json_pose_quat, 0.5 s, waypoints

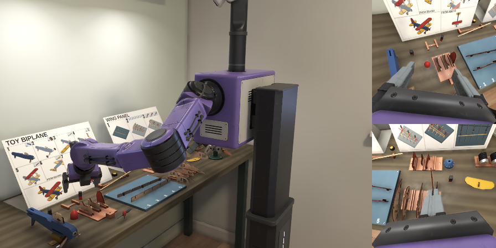R 407 -246 110, 63 14 -77, 22 -98 0, 2. L 432 418 147, 57 -31 -76, -48 -88 0, 94. Base. Camera -497 1136 628, 55 -81 -22, -83 -56 1
{"right": {"position": [0.407, -0.246, 0.110], "rotation": [0.037, -0.935, -0.102, -0.339], "gripper": 0.002}, "left": {"position": [0.432, 0.418, 0.147], "rotation": [0.084, 0.910, -0.231, 0.333], "gripper": 0.094}, "base": [0.000, 0.000, 0.000]}

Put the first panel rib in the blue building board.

{"right": {"position": [0.408, -0.249, 0.147], "rotation": [0.079, -0.915, -0.217, -0.331], "gripper": 0.000}, "left": {"position": [0.432, 0.419, 0.147]}}
